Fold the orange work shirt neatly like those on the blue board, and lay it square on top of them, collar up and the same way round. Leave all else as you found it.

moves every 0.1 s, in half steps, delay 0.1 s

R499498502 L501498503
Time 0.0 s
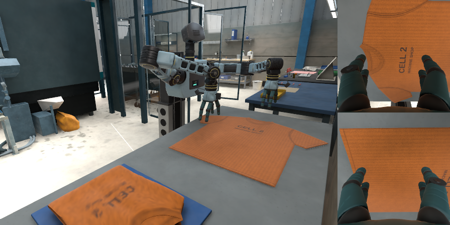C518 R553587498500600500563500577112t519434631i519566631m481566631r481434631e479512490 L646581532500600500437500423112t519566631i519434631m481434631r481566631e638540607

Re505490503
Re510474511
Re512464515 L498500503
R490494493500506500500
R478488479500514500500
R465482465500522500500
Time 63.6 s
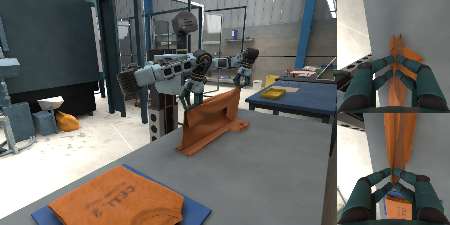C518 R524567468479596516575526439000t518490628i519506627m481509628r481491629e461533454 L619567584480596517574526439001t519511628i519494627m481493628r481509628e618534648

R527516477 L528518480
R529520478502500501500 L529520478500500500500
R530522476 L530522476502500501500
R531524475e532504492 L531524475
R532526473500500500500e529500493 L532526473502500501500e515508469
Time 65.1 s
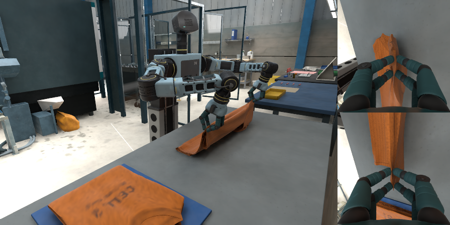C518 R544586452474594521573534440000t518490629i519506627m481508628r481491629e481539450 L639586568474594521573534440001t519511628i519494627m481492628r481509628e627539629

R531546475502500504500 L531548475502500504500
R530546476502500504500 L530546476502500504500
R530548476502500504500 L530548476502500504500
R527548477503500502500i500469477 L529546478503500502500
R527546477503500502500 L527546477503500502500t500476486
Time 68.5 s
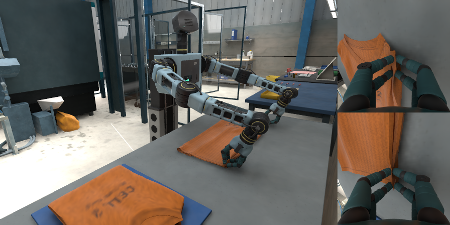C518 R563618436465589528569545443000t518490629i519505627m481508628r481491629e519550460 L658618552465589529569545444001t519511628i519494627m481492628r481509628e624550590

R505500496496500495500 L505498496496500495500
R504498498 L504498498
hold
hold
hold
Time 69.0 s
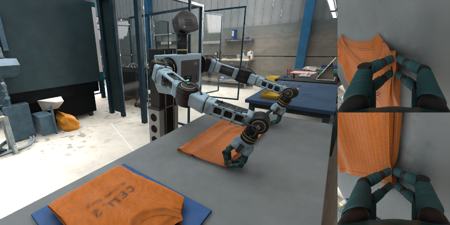C518 R564618435467591527570543443000t518490629i519506627m481508628r481491629e519550461 L659618551467591527570542443001t519511628i519494627m481492628r481509628e625549589

hold
Li500531477r500465475
R497496501t500517491i500478486m500474484r500527482 Lt500483491i500523485m500525484r500474484
Rt500502499i500497499m500494497r500507496 L499496502t500497499i500504498m500505497r500494497
R500494500t500491502i500513504m500511502r500490501 L500494500t500509503i500487504m500488503r500511503
R503492499499500497500t500487502i500518504m500516503r500485502 L501492498498500499500t500513503i500483504m500484503r500515503
R504492498498500496500t500488502m500515503 L502492497498500496500t500512502i500483504m500484503r500516503
R505492496496500495500t500491501i500512501m500512501r500488501 L505492496496500495500t500509500i500488501m500488501r500512501
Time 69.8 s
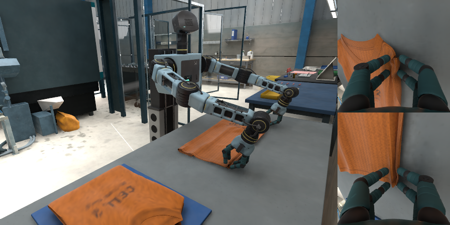C518 R565617434468591527570542442021t518480630i519518630m481518630r481481630e520549461 L660618551467591527570542442022t519520631i519482631m481481631r481518631e624549589

R505492496496500495500t500495500i500507500 L505492496496500495500i500494500m500494500r500506500
R506492494496500495500t500495500i500506500m500506500r500494500 L506492494496500495500t500505500i500495500m500495500r500505500
R509492494496500495500t500494500i500506500m500505500r500495500 L507492493496500495500t500505500i500494500m500495500r500506500
R510492492494500494500t500495500i500506500m500505500r500495500 L508492491494500494500t500505500i500494500m500495500
R510492492494500491500t500495500i500506500m500506500r500495500 L511492490493500493500t500505500i500494500m500494500r500506500
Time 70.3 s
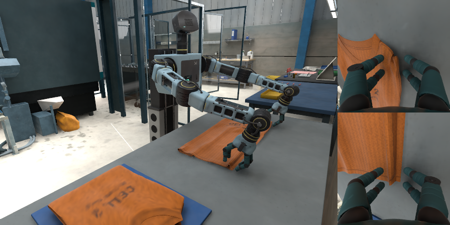C518 R567616433471592524572538441042t518470631i519529631m481529631r481471631e519548460 L662616549471592524572538442043t519530631i519471631m481471631r481529631e625548589

R511490490490500489500t500495500i500505500m500505500r500495500 L511490490490500489500t500505500i500495500m500495500r500505500
R511488490489500488500t500494500i500506500m500506500r500494500 L514486490490500486500t500505500i500494500m500494500r500506500
R514482490487500484500t500495500i500505500m500505500r500495500 L513480492487500484500t500505500i500495500m500495500r500505500
R511472490486500481500t500495500i500506500m500506500r500494500 L511472490486500481500t500505500i500494500m500494500r500506500
R508460495485500478500e446480472 L505460496484500480500i500496500r500504500
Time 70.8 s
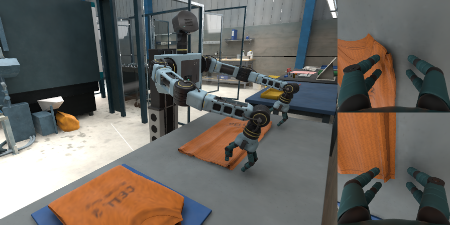C518 R570614430478596517574528439058t518463631i519537631m481537631r481463631e516547458 L665614547478596518574528439058t519537631i519463631m481464631r481537631e626547592

R500448500484500477500 L500448500481500478500
R490436508482500476500 L490434508479500477500
R484430513482500476500 L484430513481500478500
R484444513 L484446513487500484500
R489468510494500491500
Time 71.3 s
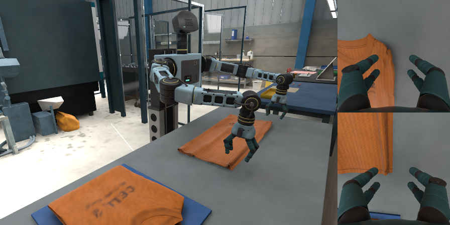C518 R570603430494600505577508437063t518460631i519540631m481540631r481460631e502543452 L665603547494600505577508437063t519540631i519460631m481460631r481540631e629543608

hold
hold
L500498500
hold
hold
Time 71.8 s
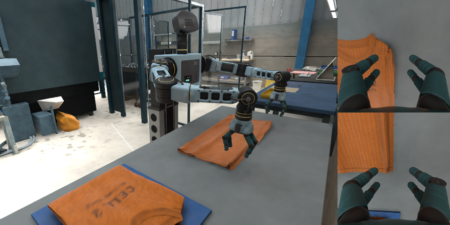C518 R569601431496600503577505437063t518460631i519540631m481540631r481460631e497542451 L664601547496600504577505437063t519540631i519460631m481460631r481540631e629542613

hold
hold
L500498500
hold
hold
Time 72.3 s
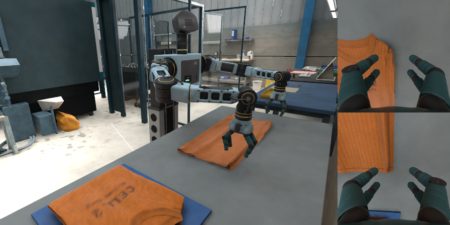C518 R569601431496600503577505437063t518460631i519540631m481540631r481460631e497542451 L664601547496600504577505437063t519540631i519460631m481460631r481540631e629542613

hold
R503498509500494500500 L484498502500504500500
R511498517500488500500t500499500i500501500r500499500 L473500501500510500500t500501500i500499500m500499500r500501500
R517498525499482497500 L460500503497514501500
R519498529499480497500t500499500m500501500 L455500504497516501500t500501500
R521500533499478497500 L448498502497518501500t500501500i500499500m500499500r500501500
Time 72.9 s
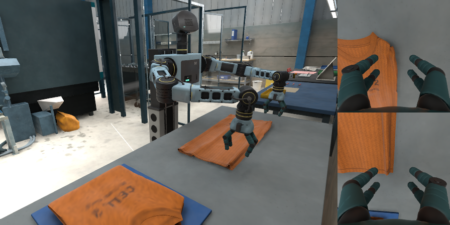C518 R571601433496600503580505441064t518460631i519540631m481540631r481460631e498542451 L661601547496600503575505434064t519540631i519460631m481460631r481540631e629542614

R525500535501474498500t500499500i500501500m500502500r500499500 L444498502498522499500t500501500
R527500539501472498500 L439500498500524500500i500499500m500499500r500501500
R529500540501470498500t500499500i500502500r500499500 L436500499500526500500t500501500i500498500m500499500r500502500
R529500543499470497500r500499500 L432500498499526502500
R530500546499468497500t500499500m500501500r500499500 L427500498497528501500t500501500m500498500
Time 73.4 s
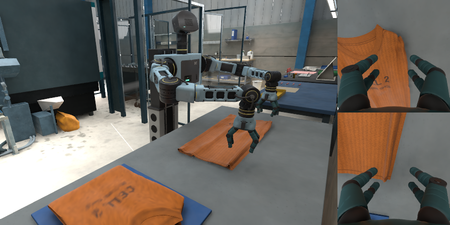C518 R576601440497600503590504456066t518459631i519541631m481542631r481459631e502543452 L650601547498600503564504423066t519541631i519459631m481459631r481541631e628543619

R532500550499466497500r500499500 L425500498497530501500
R533500552499464497500t500499500r500499500 L421502496497532501500t500501500i500499500r500501500
R534500553499462497500r500499500 L420502495499534502500
R536500555499462497500r500499500e536498511 L418502494499536502500
R536502555501462498500e539496514 L416502493499536502500
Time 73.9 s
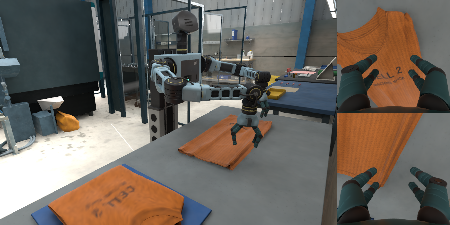C518 R582601448498600502597503476068t518458631i519542631m481542631r481458631e507544454 L637601546498600502548502412068t519542631i519458631m481457631r481542631e628543622

R538502556501460498500 L414502492498538499500
R537502557501460498500 L413502491498538499500
R538502558499460497500 L411502490499540502500
R537502560499460497500 L411502490499542502500
R537502560499458497500 L408502490499544502500
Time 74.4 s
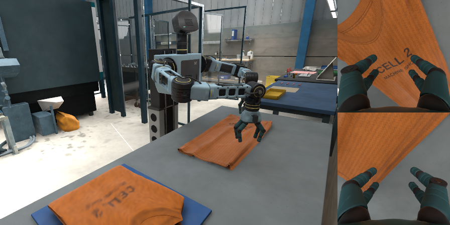C518 R591602461498600501600502506068t518457631i519542631m481542631r481458631e515543457 L619602544499600501521501402069t519543631i519457631m481457631r481543631e628545620

R537504560499458497500 L408504490498544499500
R537504560499458497500 L409504489498544499500
R534506561501458498500 L411506487498544499500e502508456
R534506561501460498500 L413506486499544502500
R532508557500462500500 L417506484499542502500
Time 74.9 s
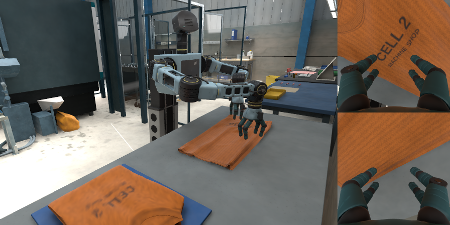C518 R599603472499600500594501535068t518457631i519542631m481542631r481458631e523544461 L600603542500600500490500400069t519543631i519457631m481457631r481543631e628547613

R530508556498464499500 L420508484500542500500
R528508552498464499500 L426508482500540500500
R527510551499466497500 L428508482500538500500
R524510547501470498500 L434508481499534502500
R521512545501472498500e529498526 L438510478499530502500
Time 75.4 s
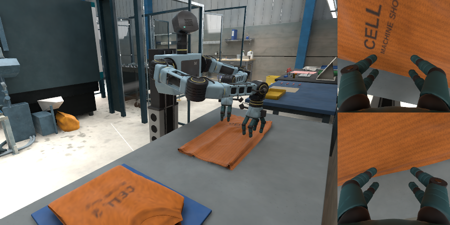C518 R605604483499600500581501558068t518457631i519542631m481542631r481458631e531545467 L585604539500600500462501407069t519543631i519457631m481457631r481543631e627550602

R519512541501474498500 L445514478499528502500
R516516537498478499500 L449518479500526500500
R514518533498480499500 L455522478500524500500
R512522532500482500500 L459524478500520500500
R509522530501484498500 L463524480499518502500
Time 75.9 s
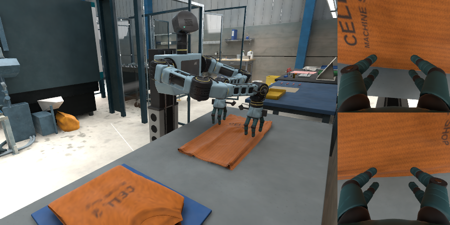C518 R610608491500600500570500571068t518457631i519542631m481542631r481458631e536546472 L574607534500600501445501417069t519543631i519457631m481457631r481543631e624553591

R507522526500486500500 L467522481497516501500
L477514487
hold
hold
L497500501500500500500
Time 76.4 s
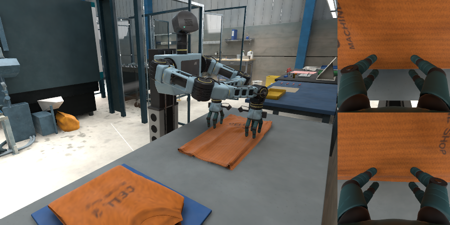C518 R611611496499600500564501577068t518457631i519542631m481542631r481458631e538547476 L569611531500600500437500423069t519543631i519457631m481457631r481543631e621555586

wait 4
R500500500 L500500500
hold
hold
hold
R497498501
hold
hold
R495508504 L501510498
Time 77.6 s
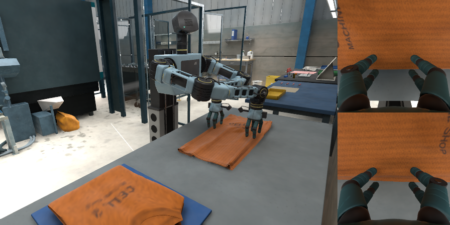C518 R612612496500600500563500577068t518457631i519542631m481542631r481458631e538547476 L569612531500600500437500423069t519543631i519457631m481457631r481543631e621555586

R492518505 L502520497
R492528505 L501528498
R493530503 L500530500
R496530502 L499530502
R497526501 L500526500
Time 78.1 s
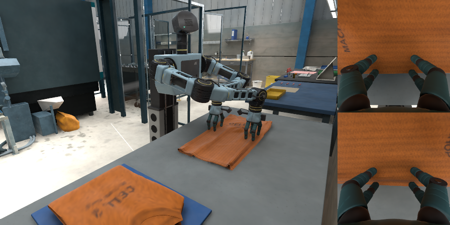C518 R611616496499600500564500577068t518457631i519542631m481542631r481458631e538549476 L569616530500600500437500423069t519543631i519457631m481457631r481543631e621556586

R499520502 L500520500
R497516501 L497516501
R497510501
R497506501 L497508501
hold
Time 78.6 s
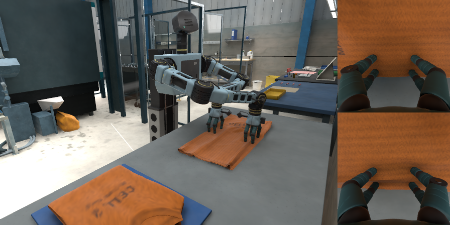C518 R611619496500600500563500577069t518457631i519542631m481542631r481458631e538551477 L569619530500600500437500423069t519543631i519457631m481457631r481543631e620558586

hold
Rt500501500i500499500m500499500r500501500 Lt500499500m500501500r500499500
Rt500511499i500483499m500483499r500516499 Lt500488500i500518499m500518499r500482499
Rt500522497i500467494m500467494r500532494 Lt500476497i500536493m500536493r500465493
Rt500528494i500459488m500460488r500540488 Lt500469493i500545486m500545486r500455486
Rt500520495i500470490m500472490r500529490 Li500533487m500533487r500467487
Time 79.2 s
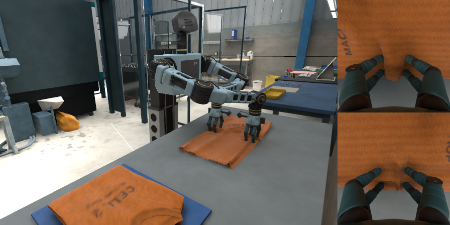C518 R611620496500600500563500577034t518472629i519523629m481522629r481477629e538551477 L569620530500600500437500423031t519526630i519478629m481478629r481521629e620558586

Rt500505499i500492497m500493497r500508497 Lt500494498i500509496m500509496r500490496
Rt500489504i500516506m500515505r500486505 Lt500512504i500484506m500488504r500512504
Rt500481505i500528508m500526507r500475507 Lt500520505i500472508m500476506r500524506
Rt500482504i500528507m500525506r500475506 L499500502t500520504i500471507m500474506r500526506
Rt500485502i500524503 Lt500518502i500478503m500477503r500524503
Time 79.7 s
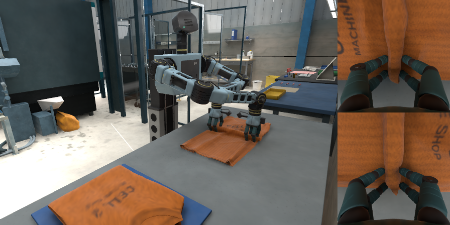C518 R611620496500600500563500577036t518471630i519524629m481525630r481475630e538551477 L569620530500600500437500423034t519527630i519477629m481477629r481523629e620558586

Rt500490500i500518500 Lt500512501i500484501m500482501r500518501
Ri500514500r500496500 Lt500508500i500489500m500487500r500513500
Rt500501500i500501501m500497500r500502500 Lt500499500i500499500m500500501r500501500
Rt500504500i500496501m500497500 Li500504500m500504500r500497500
Rt500505500i500495500 Lt500496500r500496500
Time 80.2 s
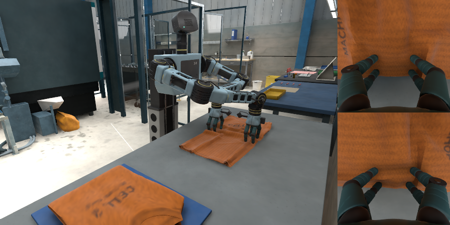C518 R611619496500600500563500577065t518460631i519541631m481536631r481465631e538551477 L569619530500600500437500423065t519541631i519460631m481459631r481542631e620558586

Rt500505500 Lt500495500i500505500m500505500r500495500
Rt500505500i500495500 Lt500495500i500505500m500505500r500495500
Ri500495500 Lt500495500m500505500r500495500
Ri500495500 Lt500496500m500505500r500495500
Ri500495500 Lt500494499i500509499m500509499r500491499
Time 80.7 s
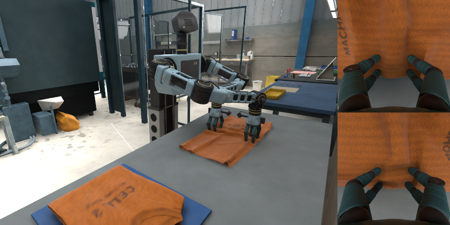C518 R611619496500600500563500577055t518466631i519537631m481533631r481467631e538551477 L569619530500600500437500423054t519535631i519465631m481463631r481537631e620558586

Rt500511498i500484497m500483496r500517496 Lt500482496i500528493m500528493r500472493
Rt500521495i500470492m500469490r500531490 Lt500471490i500543482m500543483r500458483
Rt500527491i500461485m500461483r500539483 Lt500474491i500537483m500537484r500463484
Rt500520493i500472489m500473488r500528488 Lt500486496i500518493m500518493r500482493
Rt500508499i500491498m500489498r500511498 Lt500495501i500504501m500507499r500493499
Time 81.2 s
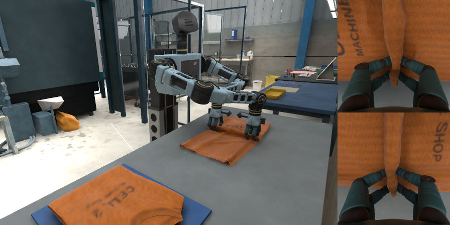C518 R611620496499600500563500577005t518488626i519509624m481509625r481491625e538551477 L569620530500600500437500423004t519514625i519494623m481490625r481510625e620558586

Rt500502502i500500503m500495501r500505501 Lt500498502i500500502m500503501r500497501
Rt500500502i500501503m500497501r500503501 Lt500499501i500500502m500501501r500498501
Rt500497502i500504502m500501501r500499501 Lt500502502i500497503m500498502r500502502
Rt500491502i500510503m500509502r500491502 Lt500508502i500489503m500491503r500509503
Rt500488503i500514503m500515503r500485503 Lt500511502i500485503m500487503r500513503
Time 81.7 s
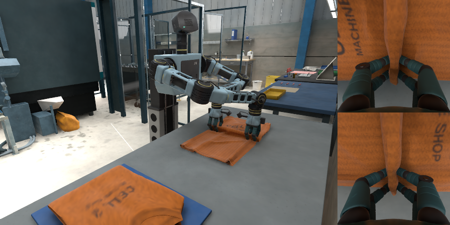C518 R611620496500600500563500577010t518486629i519512628m481511628r481490628e538551477 L569620530500600500437500423008t519514629i519490628m481488628r481513628e620558586

Rt500489502i500513503m500514503r500486503 Lt500511502i500485503m500487503r500513503
Rt500491502i500511503 Lt500509502i500487502m500488502r500511502
Rt500493501i500509502 Lt500507502i500489502m500490502r500509502
Ri500508501m500502500r500497500 Lt500505501i500491501m500491501r500507501
Rt500499500i500503501m500499500r500501500 Lt500501500i500497501m500497501r500502500
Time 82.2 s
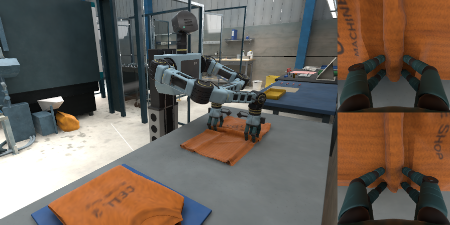C518 R611619496500600500563500577035t518473631i519525631m481525631r481476631e538551477 L569619530500600500437500423037t519527631i519474631m481474631r481526631e620558586

Rt500512497i500482495m500482494r500518494 Lt500487496i500519495m500518495r500481494
Rt500524491i500465485m500466484r500535484 Lt500475491i500536485m500536485r500464484
Rt500531485i500456473m500458473r500542473 Lt500469486i500544474m500544474r500456474
Rt500521491i500471483m500473484r500527484 Lt500479490i500530482m500530482r500470482
Rt500511497i500483492m500481491r500519491 Lt500487496i500518491m500522490r500479490
